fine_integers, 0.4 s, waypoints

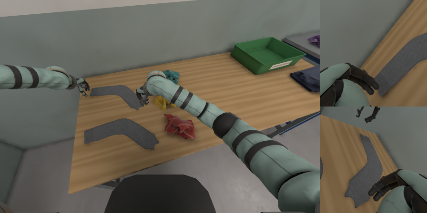R 522 89 114, -1 0 -100, 73 68 -1, 34, tips 13 16 104, 18 62 105, 4 63 105. L 585 411 113, -1 0 -100, -99 -17 1, 34, tips 13 -16 105, 18 -62 105, 4 -63 105. Base. Head 0 48. Camera 116 3 603, 60 0 -80, 0 -100 0
52196,8911,11382,-12556,-28710,92,3432,1269,1590,10429,1769,6240,10501,371,6324,10483,58542,41071,11309,23981,-20240,-126,3399,1260,-1605,10456,1771,-6232,10513,352,-6296,10506,0,0,0,-7,8391

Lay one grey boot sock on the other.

52133,8889,6669,-12563,-28731,82,3455,1281,1560,10433,1767,6274,10486,368,6370,10486,58500,41090,6675,23973,-20254,-46,3348,1275,-1600,10453,1769,-6236,10510,354,-6300,10502,1,4,1,-19,8389
